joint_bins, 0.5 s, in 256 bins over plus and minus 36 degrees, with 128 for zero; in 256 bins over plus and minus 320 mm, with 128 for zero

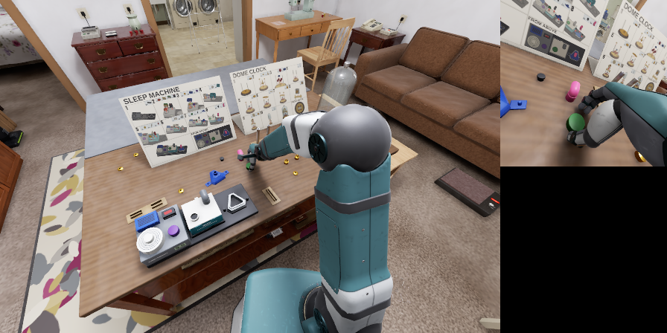R joints -23 26 115 1 19, 565 244 26, -3 20 -98, 99 15 0, 48, tips 15 16 124, 24 78 126, 7 79 125. Torso joints 485. Base. Head 7 50. Camera 17 182 653, 64 8 -76, 12 -99 0

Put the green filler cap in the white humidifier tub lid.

128 132 128 124 128 121 128 129 128 128 127 128 128 127 128 128 128 128 128 128 128
